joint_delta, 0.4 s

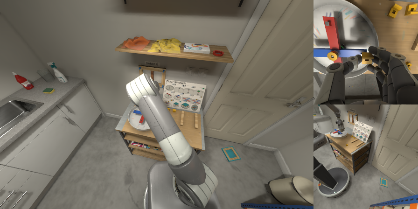R joints -37 50 -36 93 18 58 82, 632 111 986, -3 -4 -100, -33 -94 4, 25, tips 0 -21 175, 30 16 176, 0 27 179, -30 16 176. Torso joints 891. Base. Camera 19 149 1759, 67 -6 -74, -9 -100 0

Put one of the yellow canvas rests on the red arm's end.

R524603495252432662544485t500507497i500500500m500487496r500500500 B500500500
